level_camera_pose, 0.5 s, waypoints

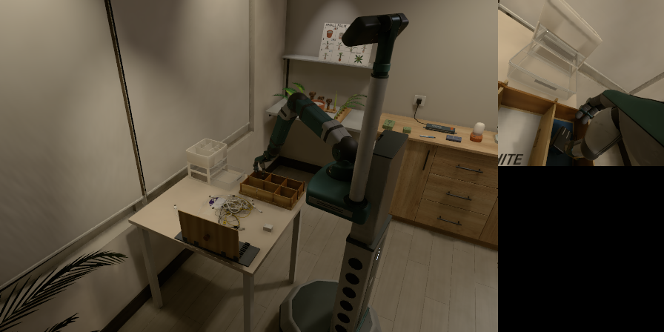R 64 1065 1740, 0 100 0, -53 0 85, 44, tips 15 17 124, 24 76 125, 6 76 125. Base. Camera 1151, 0 51 86, 100 0 0
R516766685500600500447500585044t500500500i500500500m500500500 B500500500

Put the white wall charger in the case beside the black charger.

R515756676496600498450500586068t500488500i499511500m500512500
